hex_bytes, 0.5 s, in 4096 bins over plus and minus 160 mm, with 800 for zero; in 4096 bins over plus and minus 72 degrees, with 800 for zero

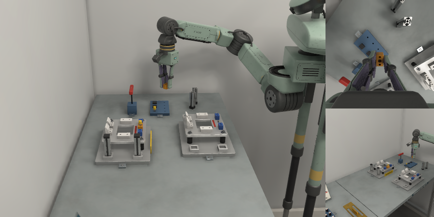R 14 539 1490, -1 100 1, 77 1 -64, 17. Base. Camera 669, 0 40 92, 100 1 0

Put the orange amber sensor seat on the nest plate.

6C1D9578B8007F966FFFD800800800
